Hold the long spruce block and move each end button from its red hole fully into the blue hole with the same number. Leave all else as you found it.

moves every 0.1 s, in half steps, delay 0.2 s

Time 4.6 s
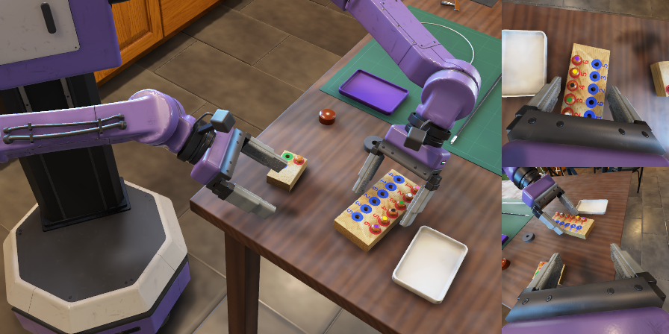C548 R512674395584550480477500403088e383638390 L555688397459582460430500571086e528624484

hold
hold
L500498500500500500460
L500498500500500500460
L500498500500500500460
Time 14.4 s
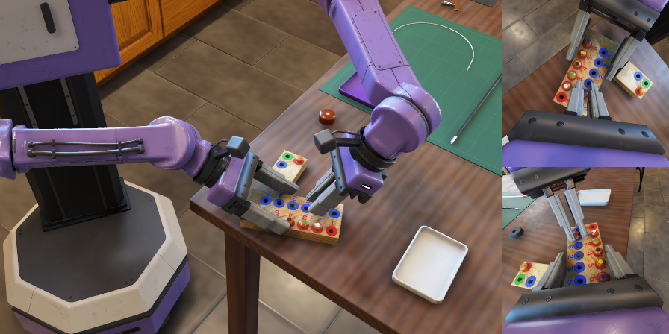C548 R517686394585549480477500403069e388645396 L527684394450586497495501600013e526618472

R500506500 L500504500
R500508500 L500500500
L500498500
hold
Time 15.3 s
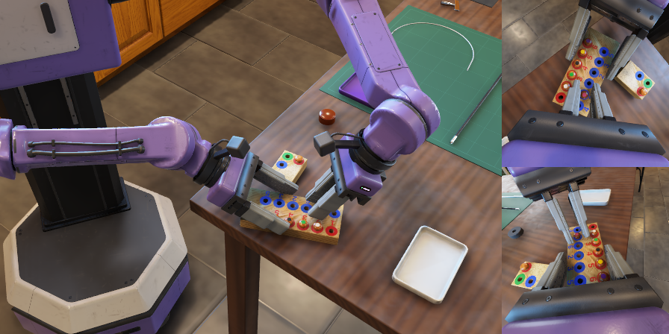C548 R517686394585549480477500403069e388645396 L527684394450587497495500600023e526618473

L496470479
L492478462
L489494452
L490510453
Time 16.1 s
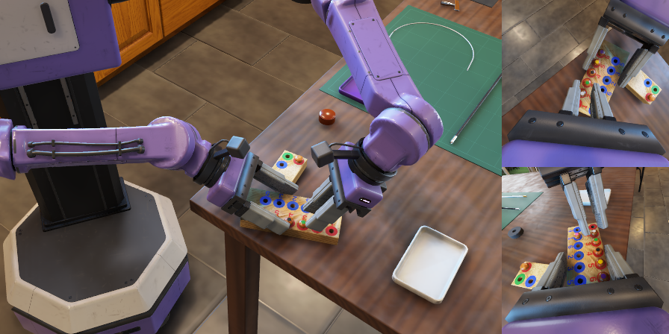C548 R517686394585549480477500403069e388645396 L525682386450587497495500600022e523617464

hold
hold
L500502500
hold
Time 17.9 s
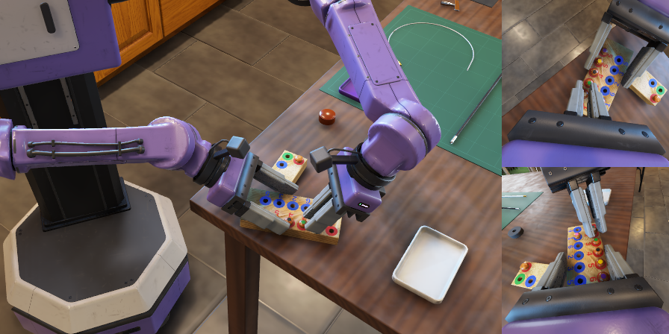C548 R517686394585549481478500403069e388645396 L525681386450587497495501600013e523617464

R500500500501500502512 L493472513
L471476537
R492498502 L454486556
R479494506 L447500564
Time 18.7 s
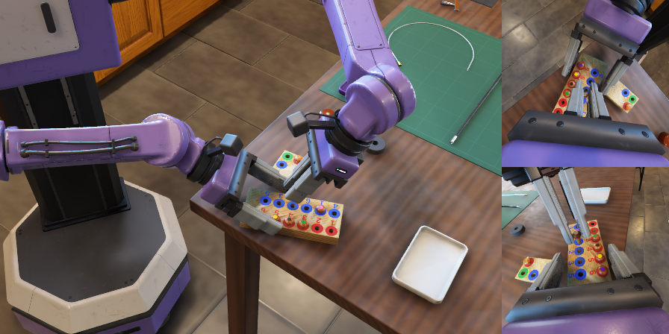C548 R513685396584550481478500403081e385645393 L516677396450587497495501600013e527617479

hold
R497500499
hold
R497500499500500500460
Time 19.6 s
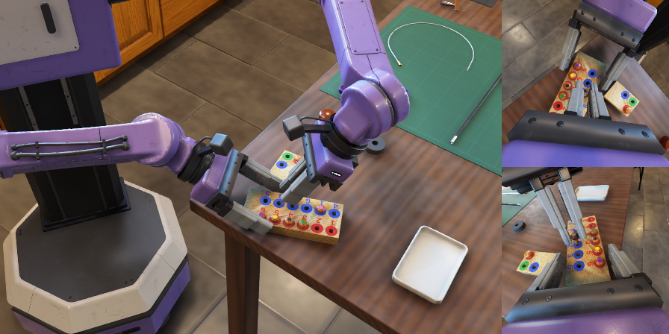C548 R511686396584550481478500403081e383645391 L516679397450587497495500600013e527617480

R500498500500500500490
R498498501500500500490
hold
hold
R500500500
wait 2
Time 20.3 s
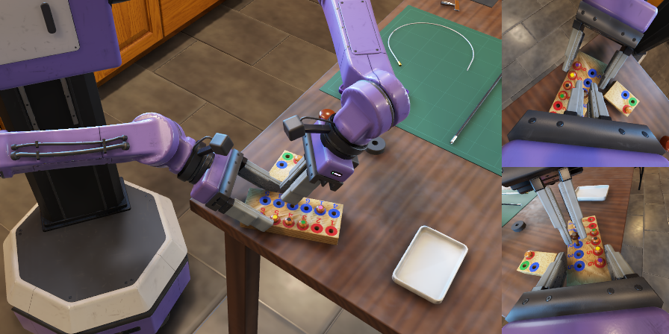C548 R511686396584550481478500403069e383645391 L516679397450587497495500600013e527617480

hold
R500502500 L497502499
L497506499
R500504500 L497508499
L500510500
L500512500
L500516500
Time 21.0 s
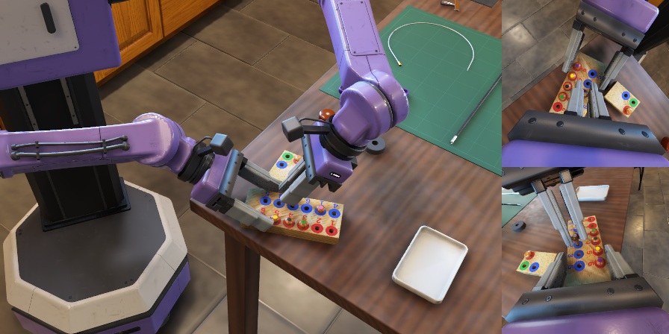C548 R511686396584550481478500403069e383645391 L516680397450587497495500600013e527618479

L500520500
L500522500
L500522500
L500522500
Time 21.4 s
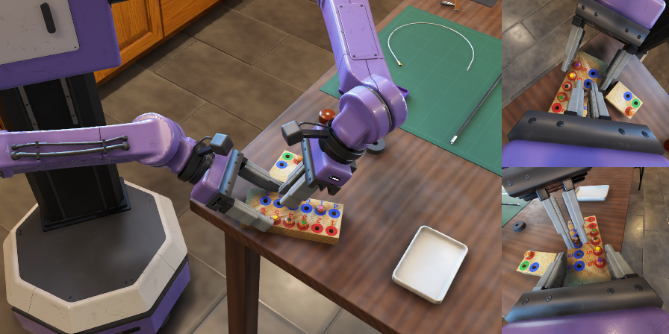C548 R511686396584550481478500403069e383645391 L516683397450587497495501600013e527618479

L500520500
hold
R500506500 L500504500
R500508500 L500498500
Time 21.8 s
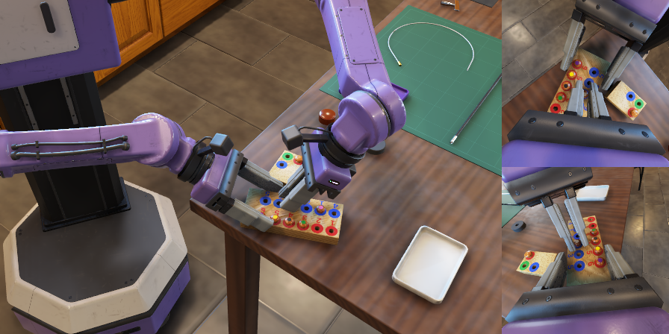C548 R511686396584550481478500403069e383645391 L516684397450586497495501600013e527619479

R500510500
hold
hold
R500506500 L500498500500500500510
R500504500 L500494500501500502509
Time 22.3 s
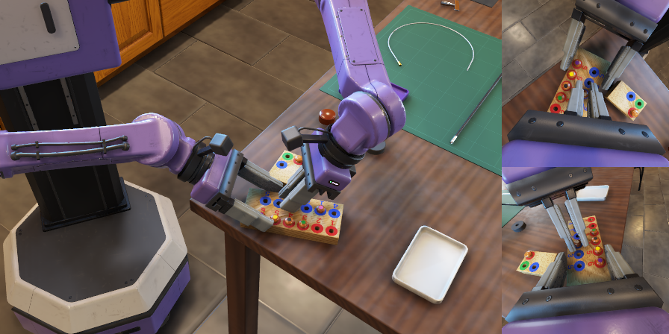C548 R511686396585550481478500403069e383645391 L516684397450587497495501600013e527619479

L500482500
L500470496
L496470478
L491480460
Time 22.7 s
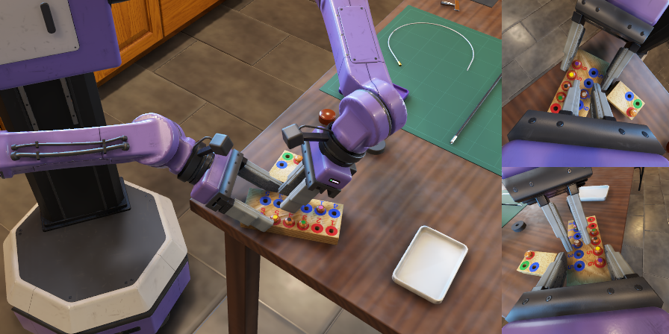C548 R511686396584550481478500403069e383645391 L516682397450586497495500600022e527618479

L489496452
L488510454
L494520470
L496526484
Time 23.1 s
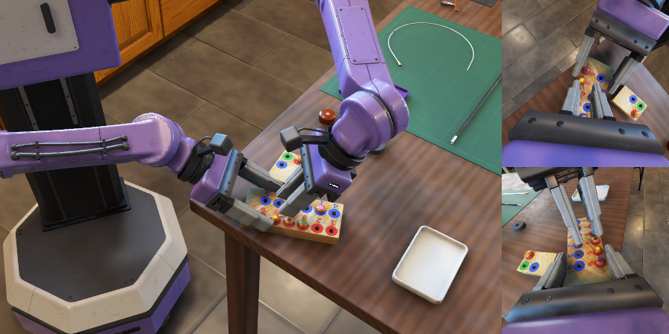C548 R511686396584550481478500403069e383645391 L514680390450586498495500600022e525616472

L500524496
L500518500
L500510500
L500504500
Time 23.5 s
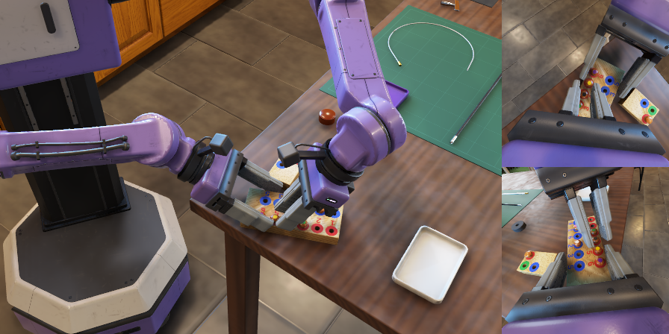C548 R511686396584550481478500403069e383645391 L514684388450586497495500600022e525617470

hold
hold
L500500500500500500478
hold
hold
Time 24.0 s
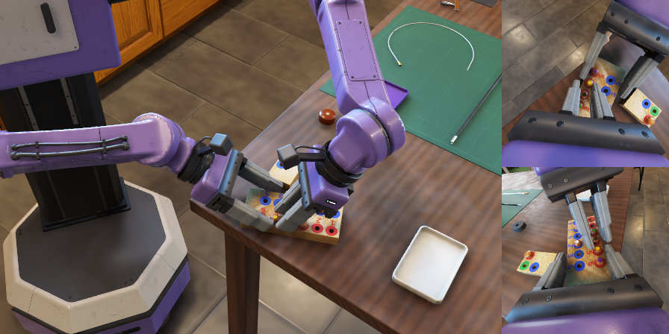C548 R511686396584550481478500403069e383645391 L514684388450586497495500600014e525618469

hold
R500506500
R500512500
R500514500 L500494500
L500486500
L500478500500500500500
L500470500
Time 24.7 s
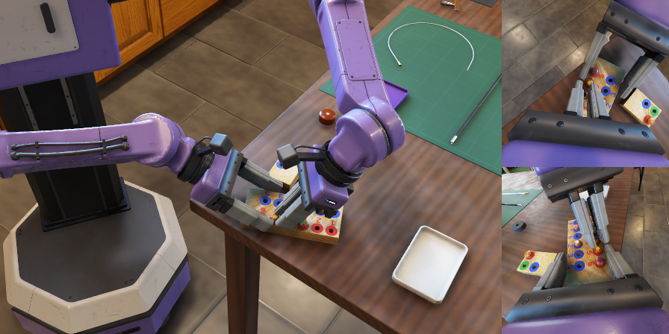C548 R511686396585549481478500402069e383645391 L514684388450587497495500600013e525617470

R500512500 L500464500
R500506500 L500466500
R500504500 L524470504
L565474514
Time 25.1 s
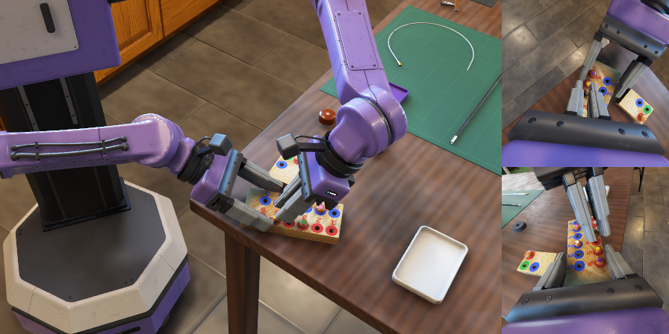C548 R511686396585549481478500402069e383646391 L513679388450587497495501600013e525616470

L597486523
L605502528
L585518523
L549526514
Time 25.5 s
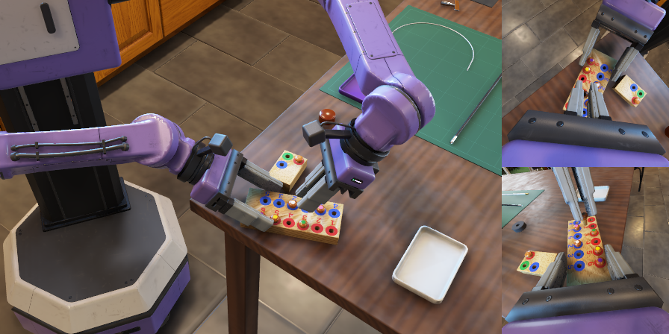C548 R511686396585549481478500403069e383646391 L526675391449586497495501600013e525615470

L521524505
hold
hold
hold
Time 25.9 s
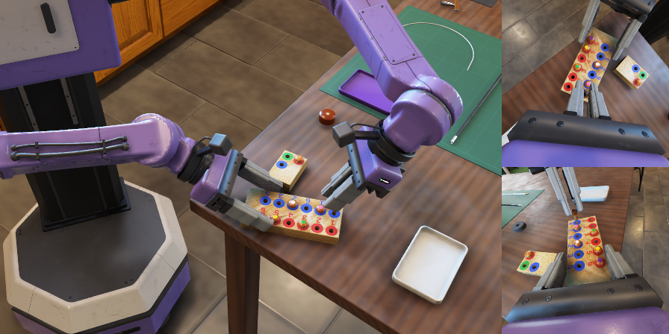C548 R511686396585549481478500403069e383646391 L532679393450586497495500600013e525616469

hold
L500504500
L500506500
L500508500
L500510500
L500512500
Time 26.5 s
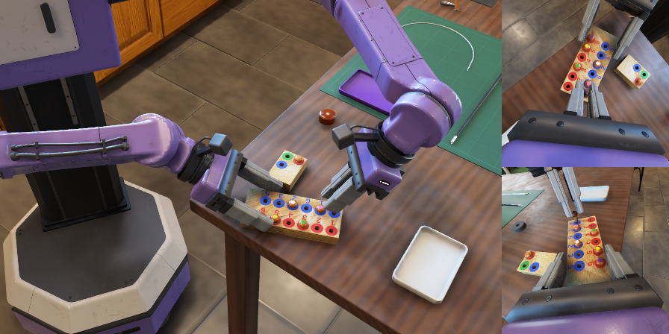C548 R511686396585549481478500403069e383646391 L532680393450586497495500600013e525617469

L500516500
L500520500
L502522499
L502524499
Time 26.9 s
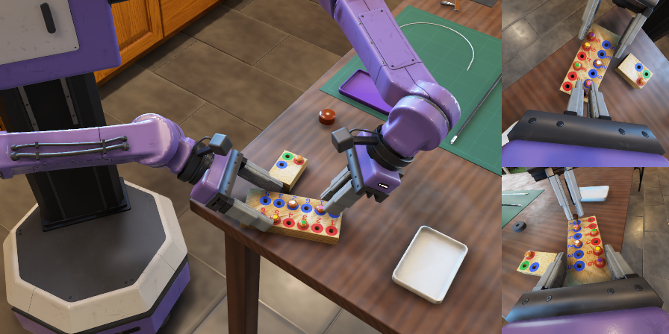C548 R511686396585549481478500403069e383646391 L533681393450586497495500600013e525617469

L500522500
hold
hold
R500506500 L500504500
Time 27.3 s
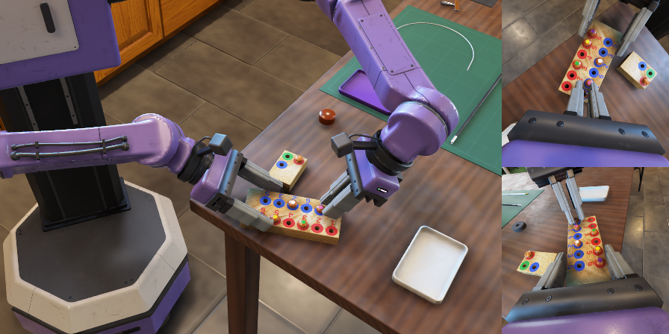C548 R511686396585549481478500403069e383646391 L533684393450586497495500600013e525619468

R500508500 L500498500
R500510500
hold
hold
R499506498 L502498499500500500510
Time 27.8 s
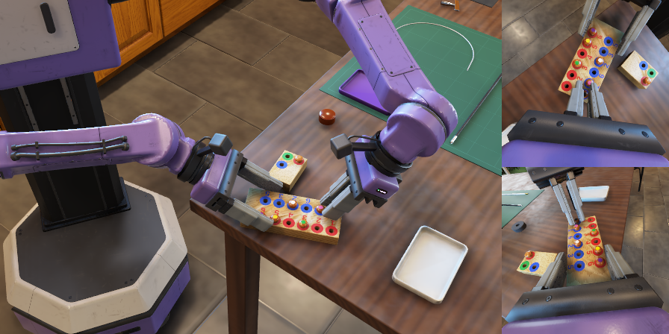C548 R511686396585549481478500403069e383646391 L533684393450587497495500600013e525619469

R499504498 L502494499500500500509
L502482499
L495472498
L471470486
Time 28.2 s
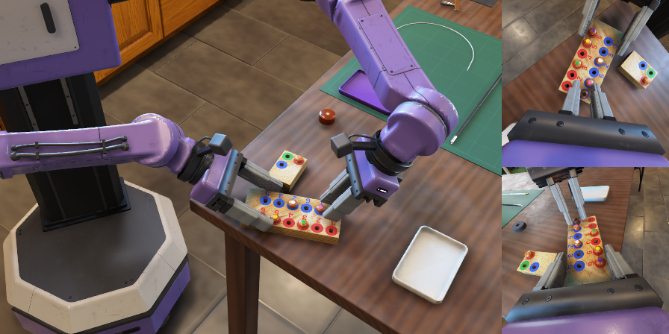C548 R511686396585549481478500403069e383646391 L533683393450587497495500600022e525618469

L442480473
R500504500 L429496464
L431510465
L453520477
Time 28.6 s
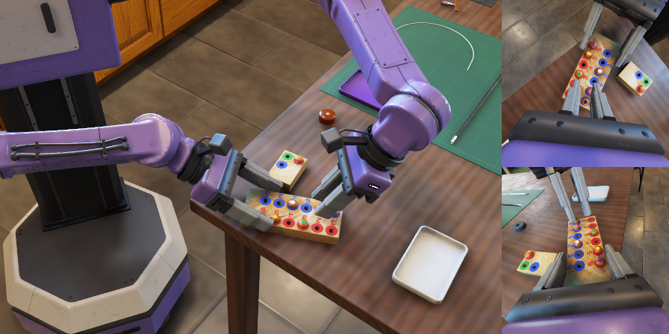C548 R511686396585549481478500403069e383646391 L525679390450587497495500600022e525616469

L475526490
L492522497
L500518500
hold
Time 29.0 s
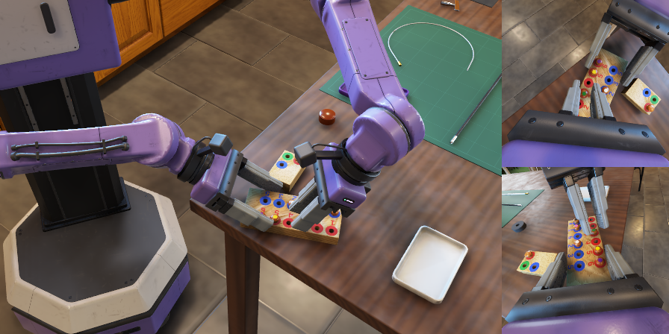C548 R511686396585550481478500403069e383645391 L519683387450587497495500600022e524617467

hold
L500502500
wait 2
L500500500500500500478
hold
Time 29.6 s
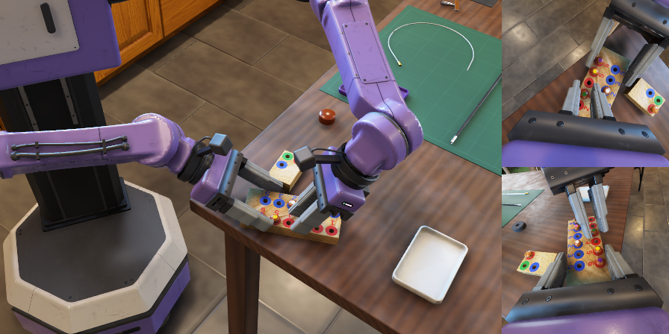C548 R511686396585550481478500403069e383645391 L519684387450587497495500600022e524618467

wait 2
R500508500
R500516500
R500518500 L500494500
R500520500 L500488500
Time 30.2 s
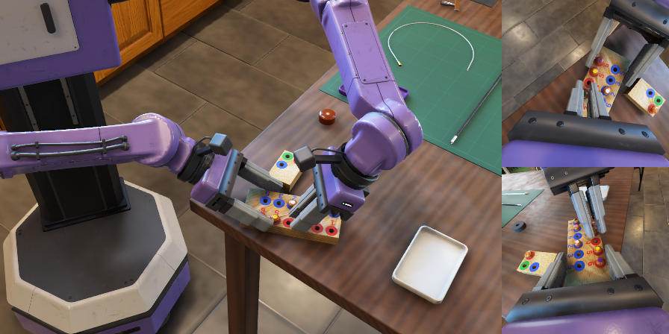C548 R511686396585550481478500403069e383645391 L519684387450587497495500600013e524618467

L500478500
L499470498
R499514498 L499464498
R499506498 L502464499
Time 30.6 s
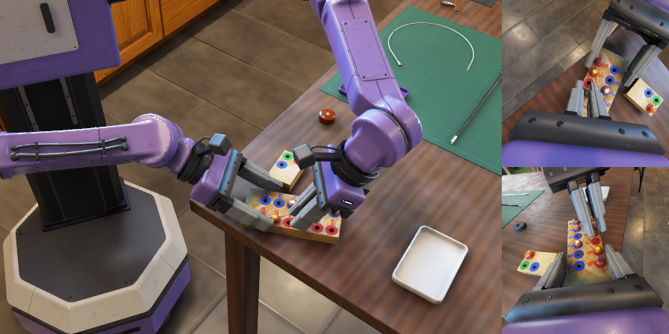C548 R511686396585549481478500402069e383646391 L519682387450587497495501600013e524617468

R499500498500500504512 L491470513
L471474537
R494498501 L452486557
R479500508500500500500 L447500564
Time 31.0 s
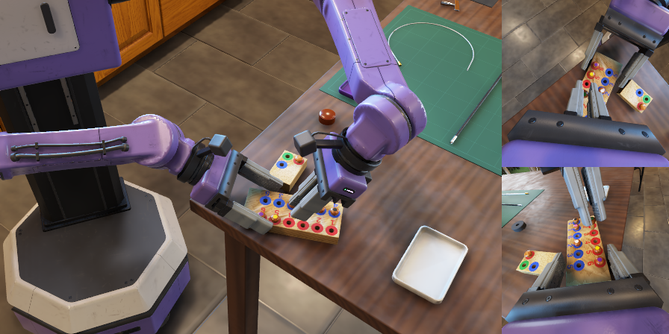C548 R511686396585550481478500403081e383646391 L519677388450587497495500600013e524615469

R469506509 L456514551
R466512508 L474524529
R475510504 L488522513
R486506503 L497516504
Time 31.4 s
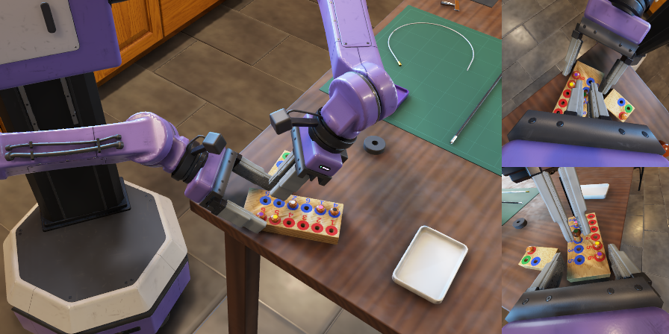C548 R507687397585550481478500402081e380646389 L511677398450587497495501600013e527617482

hold
hold
hold
R500500500500500500460
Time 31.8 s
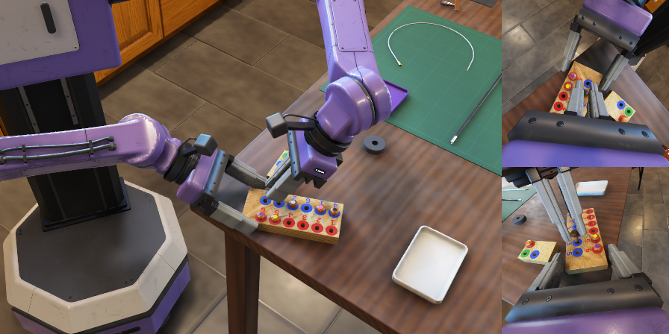C548 R505687397585550481478500402081e378646388 L510679398450587497495500600013e527618482

R500500500500500500460
R500500500500500500460
R498500501500500500490
R498500501500500500490
R498500501500500500490
hold
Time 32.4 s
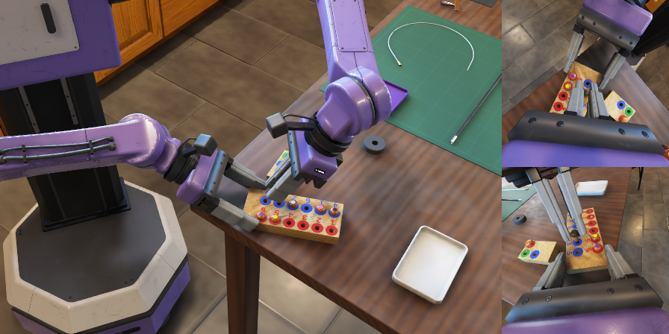C548 R505687397585550481478500403069e378647388 L510679398450587497495500600013e527618482

R500500500
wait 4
R500502500 L498502501
R500504500 L498506501
L498508501
L500510500
L500512500
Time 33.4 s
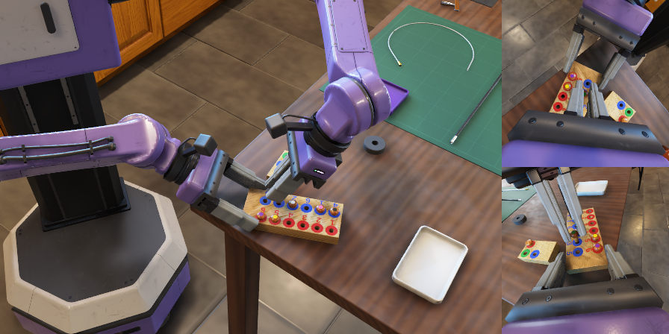C548 R505687397585550481478500403069e378647388 L510680398450587497495500600013e527618482

L502514499
L502518499
L500520500
L500524500
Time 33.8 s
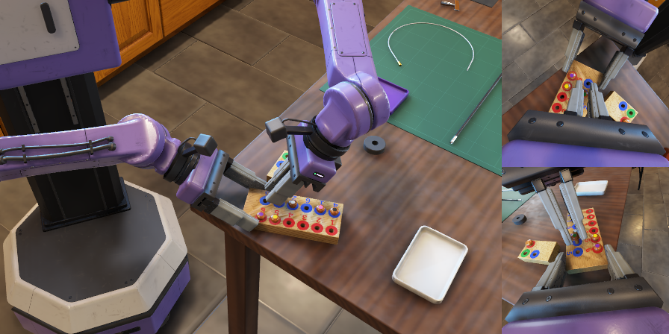C548 R505687397585550481478500403069e378647388 L510682398450587497495500600013e527619481

L500522500
L500520500
L500514500
R500508500 L500504500
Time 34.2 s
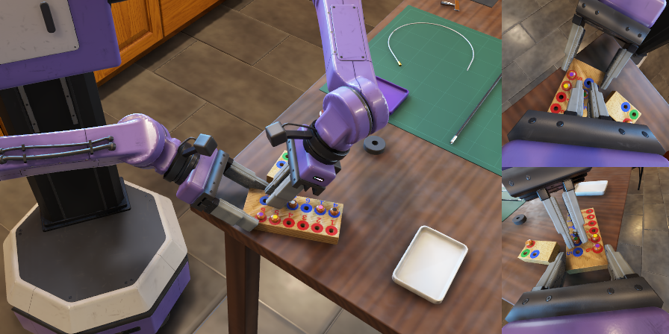C548 R505687397585550481478500403069e378647388 L510684398450587497495501600013e527619481

R500510500 L500498500
hold
hold
hold
R500508500 L500498500501500502510
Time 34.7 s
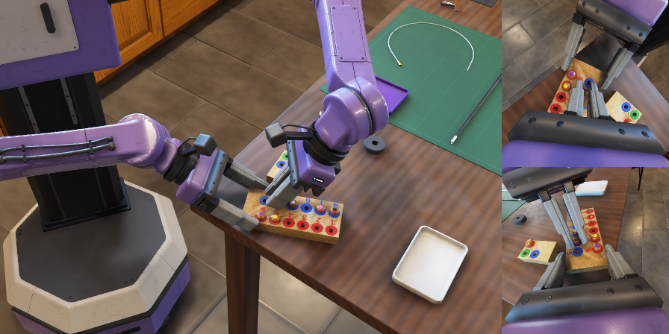C548 R505687397585549481478500403069e378647388 L510684398450587497495500600013e527619481

R500506500 L500496500501500502509
R500504500 L500482500
L500472496
L496470479
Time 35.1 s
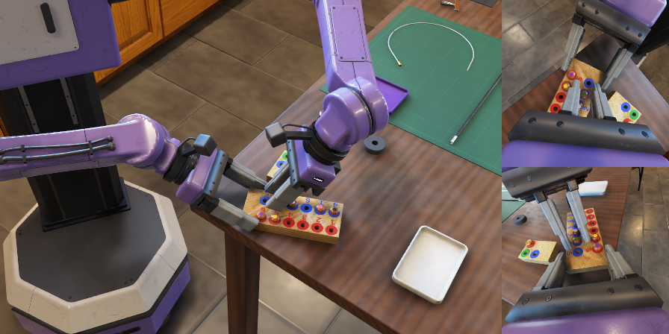C548 R505687397585550481478500402069e378647388 L510684398450586497495500600022e527619481

L491480460
L489496452
L490510453
L494520470500498500500
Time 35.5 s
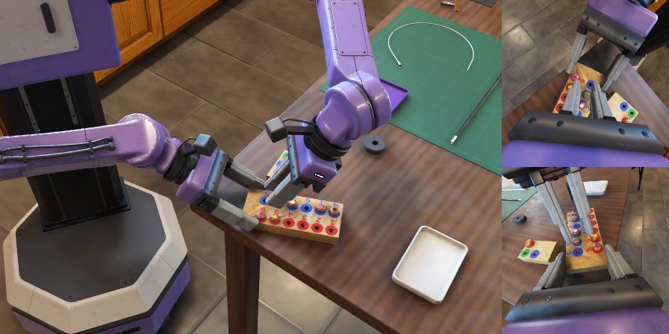C548 R505687397585550481478500403069e378647388 L510680396450586497495500600022e527617479

L496524484
L497524495
L499518498
hold
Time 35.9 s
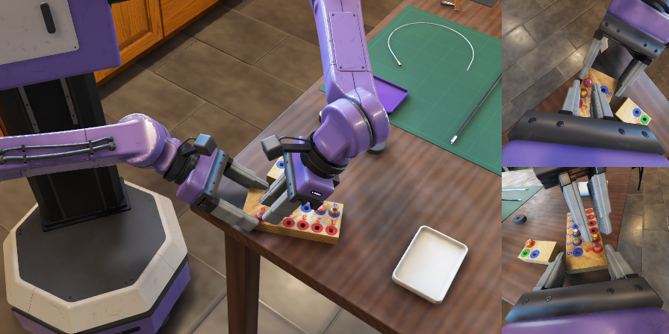C548 R505687397585550481478500403069e378647388 L508683390450586497494500600022e525617472

hold
hold
hold
L500500500500500500478
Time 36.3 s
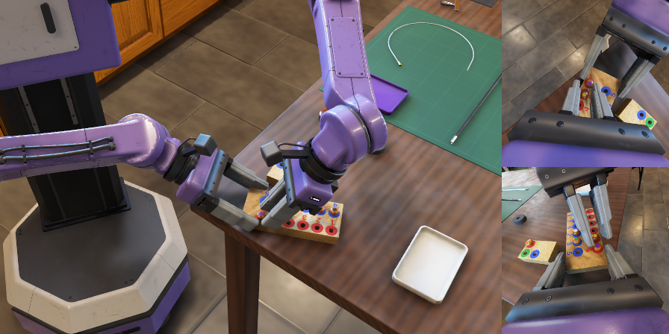C548 R505687397585550481478500403069e378647388 L508684389450586497494500600022e526617472

hold
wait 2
R500508500
R500518500
R500522500 L500494500
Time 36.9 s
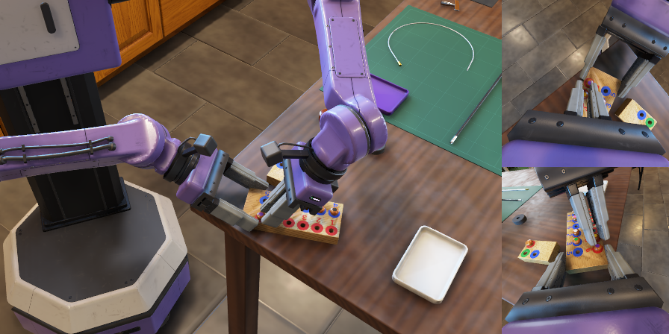C548 R505687397585550481478500403069e378647388 L508684389450586497494500600013e526617472

L500488500
L500478500
L502470499
R500518500 L502464499
